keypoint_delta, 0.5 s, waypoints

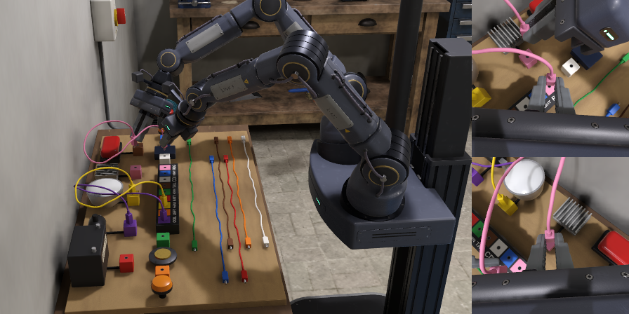R -269 777 1526, -40 78 -48, -77 -1 64, 12. L -184 776 1496, -48 78 40, 64 1 76, 12. Camera 913, 0 48 88, 100 0 0

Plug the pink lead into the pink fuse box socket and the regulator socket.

R501546492489497505507498490 L500547504490497494506497512
